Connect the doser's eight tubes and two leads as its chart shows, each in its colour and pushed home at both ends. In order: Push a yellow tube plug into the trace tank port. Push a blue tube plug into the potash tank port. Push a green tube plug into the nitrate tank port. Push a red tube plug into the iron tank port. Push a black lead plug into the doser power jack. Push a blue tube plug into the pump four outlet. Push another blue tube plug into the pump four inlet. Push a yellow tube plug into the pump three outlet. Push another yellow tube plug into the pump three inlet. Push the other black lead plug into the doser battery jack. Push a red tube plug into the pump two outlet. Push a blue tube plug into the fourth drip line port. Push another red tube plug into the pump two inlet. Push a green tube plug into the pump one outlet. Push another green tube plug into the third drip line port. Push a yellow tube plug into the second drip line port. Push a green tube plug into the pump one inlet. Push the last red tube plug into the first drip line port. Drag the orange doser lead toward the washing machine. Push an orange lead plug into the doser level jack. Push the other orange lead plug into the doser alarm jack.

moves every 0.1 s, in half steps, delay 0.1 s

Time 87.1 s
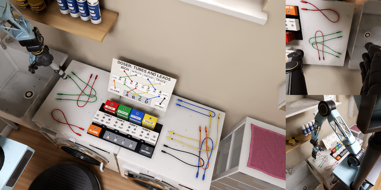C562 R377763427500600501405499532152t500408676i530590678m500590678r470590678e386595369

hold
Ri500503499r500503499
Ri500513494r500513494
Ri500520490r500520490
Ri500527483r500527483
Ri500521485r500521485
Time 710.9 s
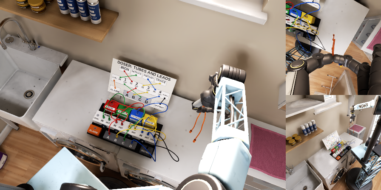C562 R579723353501600501600499501000t500489659i530608670m500508661r470595676e535625250

R412422502499484502500
R386448508499482502500
R372468509499482502500
R368482511499482502500e444462494
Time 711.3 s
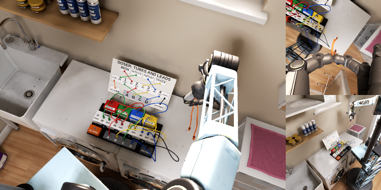C562 R563707353501600501599499513000t500489659i530608670m500508661r470595676e524615246

R366488515499482502500e455470498
R367492522499482502500e490494497
R368494527499482502500
R371496534500482504500
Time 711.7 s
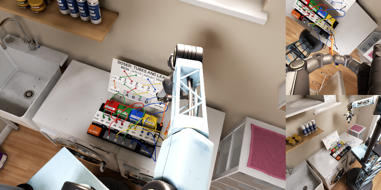C562 R535704356502600500597498526000t500489659i530608670m500508661r470595676e515609245

R368498539500482504500e508502532
R368500543499482502500e521510541
R372502541499482502500e509504551
R374500542501482503500e491494557
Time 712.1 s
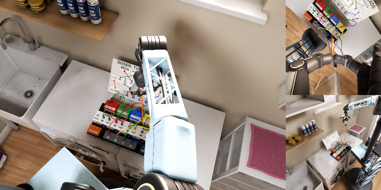C562 R508703364501600500593499538000t500489659i530608670m500508661r470595676e515609251

R371498543501482503500e478488561
R372500541501484503500e476490564
R377500539501484503500e475492566
R386500537501484503500e475494566
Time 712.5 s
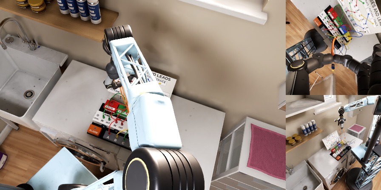C562 R481703372501600500587499549000t500489659i530608670m500508661r470595676e511607264

R389500535501484503500e473496565
R394500535502486501500e471498564
R402500532502486501500e472500562
R406500530500486500500
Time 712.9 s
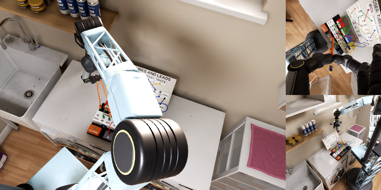C562 R458704380500600500581500559000t500489659i530608670m500508661r470595676e504605278

R406500530501486503500e499522575
R405500532501488503500e514536586
R409502532502488501500e516544594
R407502531500488500500e500540594
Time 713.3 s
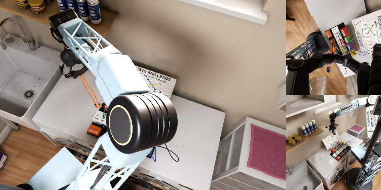C562 R437703386500600500575500567000t500489659i530608670m500508661r470595676e502609294

R404504529500486500500e496546598
R405508532500486500500e480542594
R407512535502486501500
R404514536502486501500
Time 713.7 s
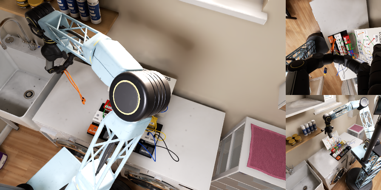C562 R418704393501600499568500573000t500489659i530608670m500508661r470595676e501618315

R402522537502486501500
R404530541502486501500
R409546543502486501500
R414570539502486501500e440548574
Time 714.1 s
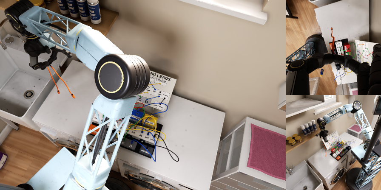C562 R398709401501600499560500580000t500489659i530608670m500508661r470595676e489625332

R431598530502490501500e451550567
R458618518e472550555
R483628509e491548545
R499630502e500546537
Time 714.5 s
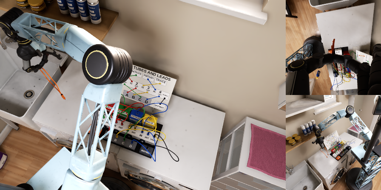C562 R383728408501600499554500584000t500489659i530608670m500507661r470595676e478636347

R503626499e502544533
R504618497e501544530
R504606497e500542530
R504592497e497540526
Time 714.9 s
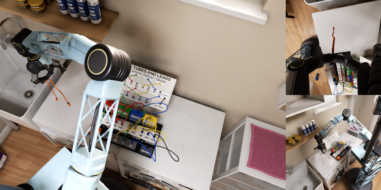C562 R382757408500600499554500584000t500489659i530608670m500507661r470595676e476649357

R504580497e496534523
R504568497e496530519
R503548499e497522514
R503524499e499512506
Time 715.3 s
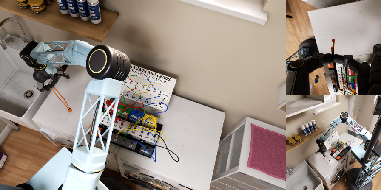C562 R382772408500600500554500584000t500489659i530608670m500507661r470595676e476654361

R500504500e500502500
Re498498499
hold
hold
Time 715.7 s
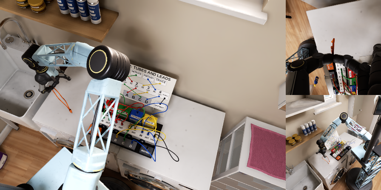C562 R382775408500600500554500584000t500489659i530608670m500507661r470595676e476656362

hold
hold
hold
hold
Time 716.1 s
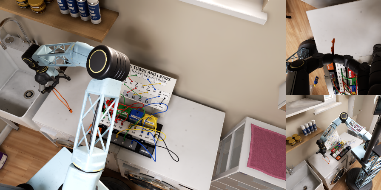C562 R382775408500600500554500584000t500489659i530608670m500507661r470595676e475656362

hold
hold
hold
hold
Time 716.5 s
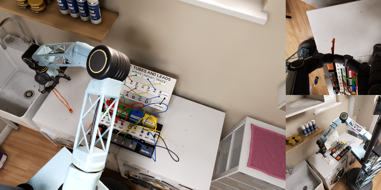C562 R382775408500600500554500584000t500489659i530608670m500507661r470595676e475656362

hold
R510504515
R520508534
R531512551
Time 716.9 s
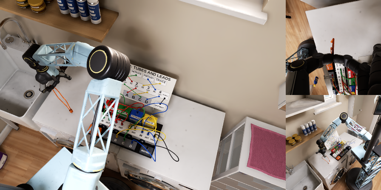C562 R384775410500600500554500584000t500489659i530608670m500507661r470595676e476656362

R536516559
R539524565
R539534570
R533552564
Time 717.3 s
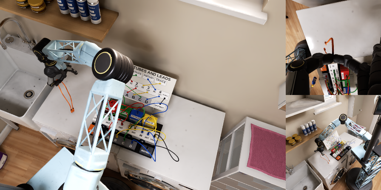C562 R391779423500600499554501584000t500489659i530608670m500507661r470595676e479663364

R520568555
R510578547504502497500
R505582544504504497500
R503582545505504498500e471552523
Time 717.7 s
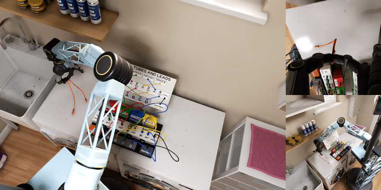C562 R395794435500600500555500583000t500489659i530608670m500507661r470595676e478675370

R504582546505506498500
R503578548506506497500
R502578549
R502578549505504498500
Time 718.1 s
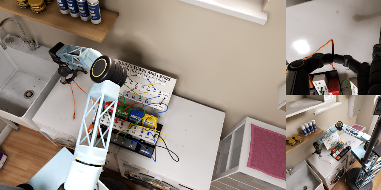C562 R396813446502600502558497581000t500489659i530608670m500507661r470595676e470691376

R505580549505506498500
R503578548506506497500
R503578548
R500578546505504498500
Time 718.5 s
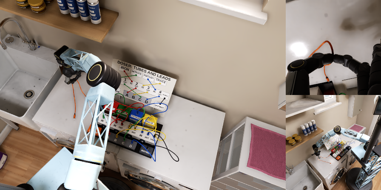C562 R397827456503600503561495579000t500489659i530608670m500507661r470595676e465703378

R502576542505506498500
R502568533506504497500
R502558526506504497500
R499544518
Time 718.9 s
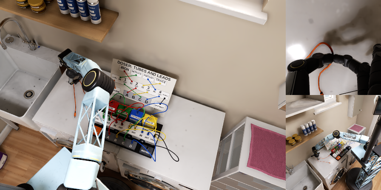C562 R398844464505600505564493577000t500489659i530608670m500507661r470595676e455721380

R499532513
R501516507
R499506502
hold
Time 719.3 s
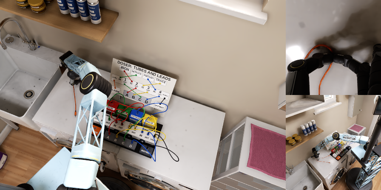C562 R398848466506600506564491576000t500489659i530608670m500507661r470595676e453725379

hold
R500500500500502500500t500509494m500487492
R500502500t500503496i500504497m500494494r500505497
Rt500492499i500507494m500508498r500513493
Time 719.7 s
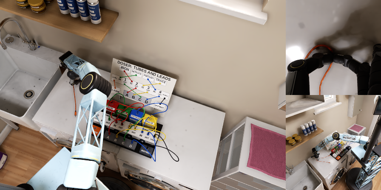C562 R397848466506600507565491576000t500488659i530608670m500507661r470596676e453725380

Rt500485499i500514489m500517499r500524485
Rt500484500i500514489m500518500r500516490
R501496498t500489500i500510492m500512501r500515488
R501482498r500509492
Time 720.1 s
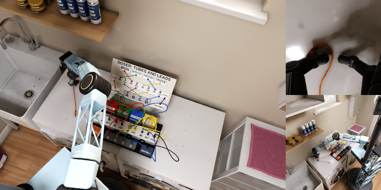C562 R397849466506600507565491576024t500475658i530622659m500523660r470616664e453725379

R501464498t500498500r500507494
R499442490e515448502
R495428476499504502500
R490418453498520503500
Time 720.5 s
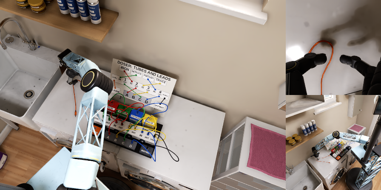C562 R397840465506600507565491575030t500472658i530625657m500526660r470625657e455719380

R487416429496540503500
R483412415495552504500
R480412409494558506500t500503500m500498500e526394482
R483412408494560506500t500506500m500495500
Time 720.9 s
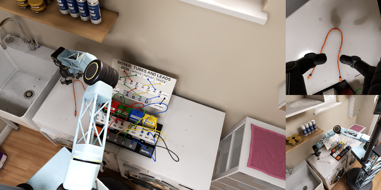C562 R394823450505600505584494553030t500472658i530625657m500526660r470625657e462699378

R484412409494558506500m500495500
R486416414494554506500t500504500m500495500
R486422422495550504500t500503500m500496500
R490434435495544504500t500503500
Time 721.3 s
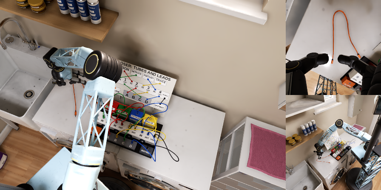C562 R391805432501600502599498515019t500477658i530625657m500520660r470625657e467677372

R489450450495534504500t500501498i500499501m500496498r500498502
R495472472496518503500t500500499i500500499m500499500r500500501
R499490490t500501500
Ri500502498m500501501
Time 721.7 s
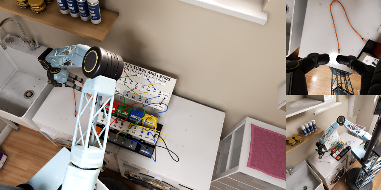C562 R389796423500600501600500495015t500479657i530623659m500517660r470624657e469664367

Ri500503497
R502502497i500503497
R508518482499498497500i500505496
R518536464497494496500i500503497
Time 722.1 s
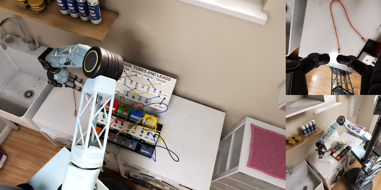C562 R390797422500600500600500496014t500480658i530620661m500518660r470624657e469665367

R526556446497490494500i500505496
R531570437496486491500
R529588436496484491500
R523602446496486491500i500501499e478542520
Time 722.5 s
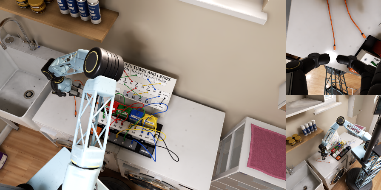C562 R395809411505600498600495504014t500480658i530624657m500518660r470624657e469667368

R516614468498488492500e467560527
R506616485498492495500e466572529
R502606497499496497500
R501590498
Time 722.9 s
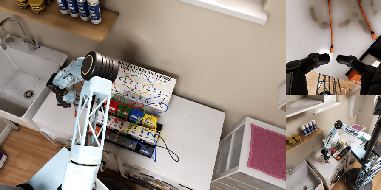C562 R398833405510599496599491512014t500480658i530625657m500518660r470624657e464679374

R500566500
R501546498
R501522498
R501506498
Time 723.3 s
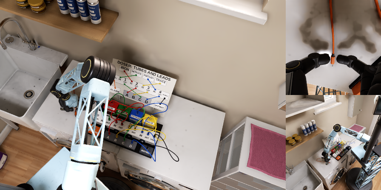C562 R398847405510599496599490512014t500480658i530625657m500518660r470624657e460691377

hold
R500500500
hold
R500502496
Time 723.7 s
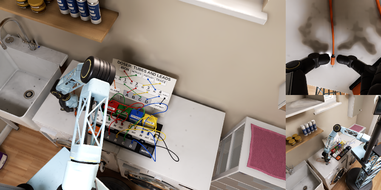C562 R398847405510599497599490512014t500480658i530625657m500518660r470624657e460691377

R502504492
R503508490502502501500
R502508492
R502506492
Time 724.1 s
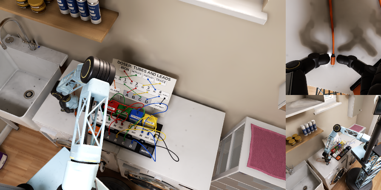C562 R398848404510599497599491511014t500480658i530625657m500518660r470624657e460691377

R501506494
R501508494
R501508494
R501508494
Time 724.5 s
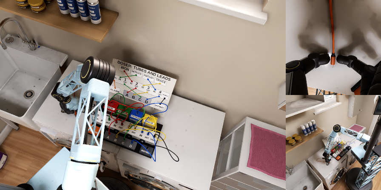C562 R398849402510599497599491511014t500480658i530625657m500518660r470624657e460692377

R503506495
R504508493
R502498501t500499501
R501498503
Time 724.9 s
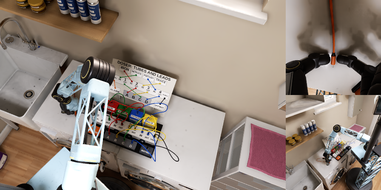C562 R398850402509600498599491511013t500481657i530625657m500518660r470624657e460692377

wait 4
R500498500
Rt500501501m500498500
Rt500505500m500495500
hold
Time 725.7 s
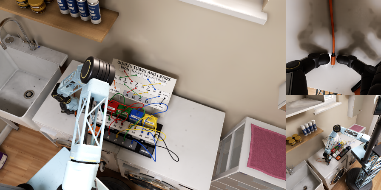C562 R398850402510600497599491511014t500480658i530625657m500517660r470624657e460692377

Rt500505500m500495500
Rt500504500m500498500
Rt500501498i500499501m500495497r500499501
Ri500496503r500497503
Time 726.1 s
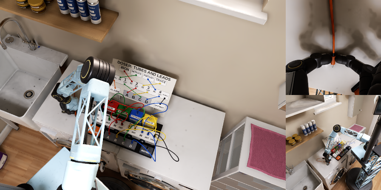C562 R398850402510600497599491511005t500485658i530625657m500514661r470624657e460692377

Rt500502498i500496504m500493497r500496503
R503498499i500495504m500495498
R501496498t500504499i500495504m500494498r500498502
R500492500m500494497r500495504
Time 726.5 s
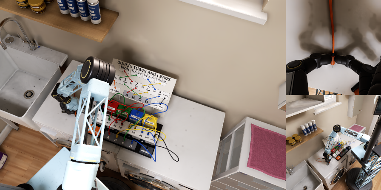C562 R399850402510599497599491511004t500484657i530621660m500512660r470620661e460692377

R500486500t500505498i500496503m500493497
R500482500i500496503m500492496r500497502
R501478498t500506497i500496503m500491495r500497502
R500478500i500496503m500490495r500496503
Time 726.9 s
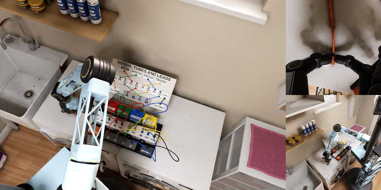C562 R399847402510600498599491511004t500485658i530615664m500512660r470616664e460690377

R500486500
R500494500t500507496i500497502m500488494r500496503
hold
Rt500508495i500497502m500487492r500498501
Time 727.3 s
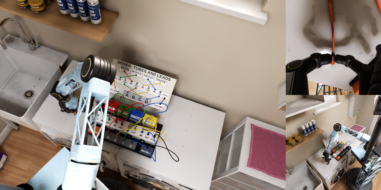C562 R398844402510600497599491511004t500485658i530611667m500512660r470611668e461688376

R501496498
R500474500t500510495i500497502m500485492r500498501
R496448503t500510494i500497502m500485491r500497502
R491424504m500484490r500496502
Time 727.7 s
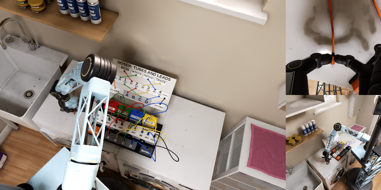C562 R398841402510600498599491511004t500485658i530608669m500512661r470609669e462686376

R485408503502502501500
R476392505509510500500t500511493i500498501m500482489r500497502
R469382506517518503500
R464374507523524504500t500512493i500497501m500481488r500497502
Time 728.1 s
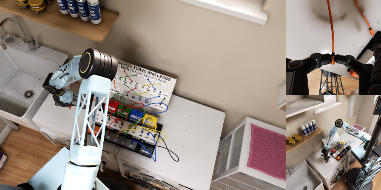C562 R394817403509600504600491503004t500485658i530605671m500512661r470605671e462666369

R463370509526526503500i500497502m500480487e463380443
R463368509527526501500t500513492i500496502r500497501
R461368508526524498500m500479486r500497501
R459370507526524498500
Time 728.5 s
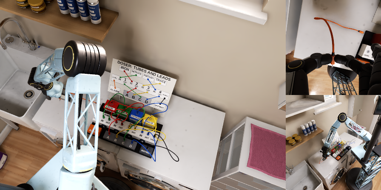C562 R387793405509598520599494485004t500485658i530602673m500512661r470601673e456647360

R457370511527526497500t500514491i500497501m500478485r500498501
R453372510525526496500m500477485r500497501
R448376512526526494500t500515490i500497501m500476484r500497502
R449382513524524493500
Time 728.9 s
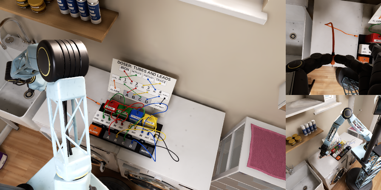C562 R376763408517591537593497464003t500485658i530598674m500512661r470598674e444626342

R452390512523522492500i500498501m500476483r500497501
R460406510520520493500
R466420508517518494500
R471436507513514493500i500498501r500500501
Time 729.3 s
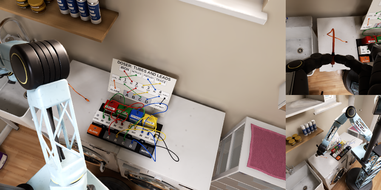C562 R368742410527584547587500450003t500485658i530596675m500512661r470595676e435620334

R479454504511510492500
R504496500507506495500
R529538493507506495500
R552574485515510490500
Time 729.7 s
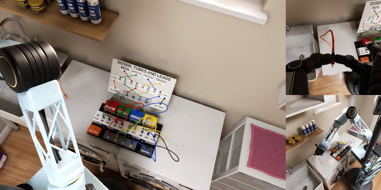C562 R368740410533580550584500445003t500485658i530595676m500512661r470595676e431620333

R560592478523516483500
R568602472527520476500
R578602470528524474500
R589598467529524473500
